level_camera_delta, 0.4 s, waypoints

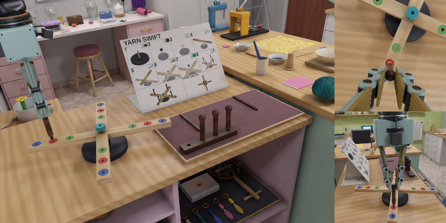R -396 369 733, 0 100 0, 47 0 -88, 19. Camera 555, -4 49 87, 100 8 0

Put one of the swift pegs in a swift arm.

R498517502500500498490
